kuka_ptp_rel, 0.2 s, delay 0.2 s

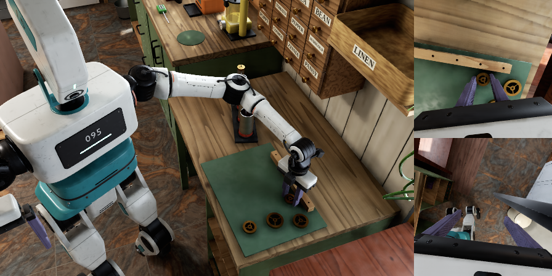R joints -2 123 34 117 -45 99 -125, 300 -310 396, -1 0 -100, -22 -97 0, 128. L joints 68 55 -79 63 -98 79 -89, 524 465 28, 0 1 -100, 99 -11 0, 39. Torso joints 313. Base. Camera 852 -265 1128, -49 48 -72, 71 70 -2

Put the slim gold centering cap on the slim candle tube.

L: PTP_REL {A1 2.67, A2 1.30, A3 0.81, A4 2.07, A5 0.25, A6 3.59, A7 0.61}
L: GRIP(33.2)
